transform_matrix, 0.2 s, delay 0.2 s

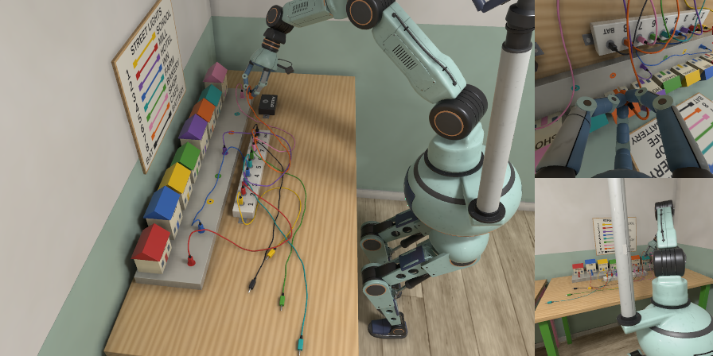R 572 -215 940, 34 44 -83, 47 68 56, 2, tips 0 -4 143, 11 4 145, -10 3 145. Base. Camera 331 1077 1790, 11 -71 -69, -99 -13 -2
matrix: -0.814 0.474 0.336 0.572 0.581 0.682 0.445 -0.215 -0.018 0.557 -0.831 0.940; gripper: 0.002; thumb: 0.000 -0.004 0.143; index: 0.011 0.004 0.145; middle: -0.010 0.003 0.145
base: 0.000 0.000 0.000

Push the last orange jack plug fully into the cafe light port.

matrix: -0.813 0.474 0.338 0.619 0.582 0.681 0.444 -0.197 -0.020 0.557 -0.830 0.899; gripper: 0.013; thumb: 0.000 0.000 0.141; index: -0.021 -0.004 0.121; middle: 0.022 -0.003 0.122
